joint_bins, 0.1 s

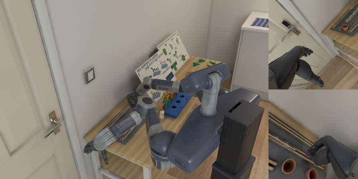R joints 29 80 -81 62 65 -58 21, 681 -150 843, -1 0 -100, 97 25 0, 1, tips 15 38 124, 25 53 126, 6 54 125, -10 42 56, -22 42 51. L joints -26 98 76 122 -66 -101 -91, 398 340 950, 0 0 -100, -100 0 0, 96, tips 15 12 123, 21 -106 124, 4 -106 125, -13 -107 122, -28 -104 102. Torso joints 468. Base. Camera -373 765 1891, 63 -55 -55, -69 -72 -5

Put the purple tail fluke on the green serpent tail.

134 136 128 133 131 121 136 0 128 128 128 128 128 128 128 128 128 128 128 128 128 128 128 128 128 127 128 128 128 128 255 128 128 128 128 128 128 128 128 128 128 128 128 128 128 128 127 128 128 128
